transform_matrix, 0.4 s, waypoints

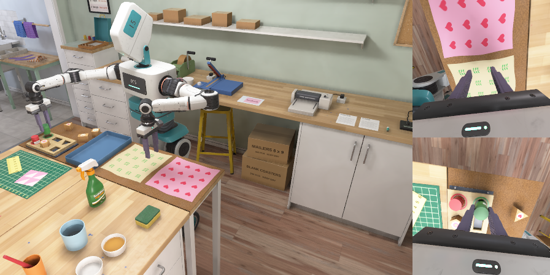R 543 -393 961, -1 -1 -100, -98 -19 1, 39. L 338 335 976, 0 0 -100, 98 18 0, 57. Base. Camera 1173 1419 1837, -66 -56 -50, -64 76 -2
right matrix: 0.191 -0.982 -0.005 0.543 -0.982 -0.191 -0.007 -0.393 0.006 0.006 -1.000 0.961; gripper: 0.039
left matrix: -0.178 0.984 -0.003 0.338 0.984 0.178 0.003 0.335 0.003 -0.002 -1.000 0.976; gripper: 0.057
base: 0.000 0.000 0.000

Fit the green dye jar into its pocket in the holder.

right matrix: 0.201 -0.980 -0.005 0.543 -0.980 -0.201 -0.002 -0.393 0.001 0.005 -1.000 0.948; gripper: 0.000
left matrix: -0.179 0.984 -0.003 0.338 0.984 0.179 0.002 0.335 0.003 -0.003 -1.000 0.975
